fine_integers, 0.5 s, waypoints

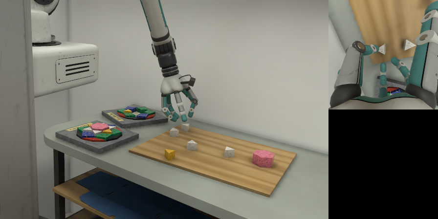R 667 -127 66, 5 -32 -95, -14 93 -33, 43, tips 0 -30 146, 110 -35 132, 17 24 147, -17 23 146, -109 -36 132. Base. Camera -445 -509 416, 89 36 -27, 39 -92 7
66651,-12689,6628,-2328,30653,-5152,4301,0,-3044,14631,10963,-3535,13229,1719,2360,14657,-1691,2340,14630,-10945,-3557,13174,0,0,0

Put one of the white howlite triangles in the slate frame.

67064,-14828,8811,-2376,31296,-151,4458,0,-3062,14638,11232,-3679,12957,1806,2454,14654,-1759,2447,14627,-11227,-3652,12955,-31,-23,1
